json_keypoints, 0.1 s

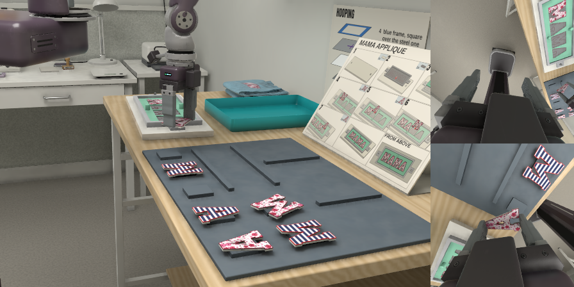R 205 -387 90, -2 0 -100, -98 21 2, 72. L 348 41 328, 0 0 -100, 0 -100 0, 94. Base. Camera -786 -782 386, 91 28 -32, 31 -95 3
{"right": {"points": [206.8, -387.0, 210.0, 249.4, -396.8, 89.2, 159.7, -377.6, 90.8]}, "left": {"points": [347.9, 40.3, 448.4, 347.9, -16.3, 328.2, 347.9, 97.7, 328.6]}, "base": [0.0, 0.0, 0.000]}

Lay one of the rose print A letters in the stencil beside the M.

{"right": {"points": [254.2, -359.9, 209.0, 295.7, -373.8, 88.4, 210.2, -343.4, 89.6]}, "left": {"points": [348.2, 40.6, 448.3, 348.1, -16.2, 328.3, 348.1, 97.8, 328.4]}}
